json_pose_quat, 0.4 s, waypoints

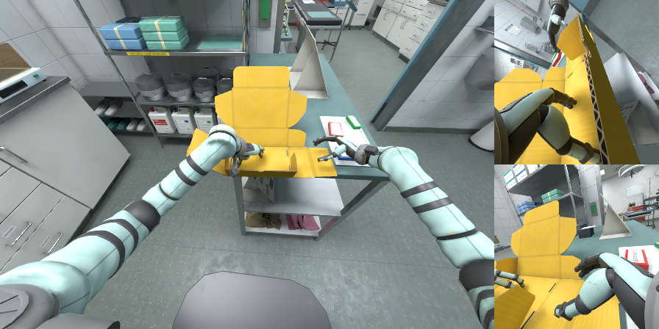R 570 -191 920, -2 86 -50, 100 6 6, 64, tips 13 2 105, 18 79 106, 4 77 105. L 543 48 871, 24 12 -96, -56 83 -3, 81, tips 12 10 102, 17 -88 105, 3 -89 106. Base. Camera 147 7 1344, 62 8 -78, 11 -99 -2
{"right": {"position": [0.570, -0.191, 0.920], "rotation": [0.345, -0.582, -0.642, -0.361], "gripper": 0.064, "thumb": [0.013, 0.002, 0.105], "index": [0.018, 0.079, 0.106], "middle": [0.004, 0.077, 0.105]}, "left": {"position": [0.543, 0.048, 0.871], "rotation": [0.135, -0.293, 0.946, 0.024], "gripper": 0.081, "thumb": [0.012, 0.010, 0.102], "index": [0.017, -0.088, 0.105], "middle": [0.003, -0.089, 0.106]}, "base": [0.000, 0.000, 0.000]}

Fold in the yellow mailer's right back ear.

{"right": {"position": [0.684, -0.191, 0.908], "rotation": [0.328, -0.647, -0.603, -0.332], "gripper": 0.062, "index": [0.018, 0.077, 0.105]}, "left": {"position": [0.543, 0.049, 0.862], "rotation": [0.127, -0.293, 0.947, 0.030], "gripper": 0.071, "thumb": [0.016, 0.007, 0.103], "index": [0.018, -0.087, 0.105], "middle": [0.004, -0.086, 0.106]}}
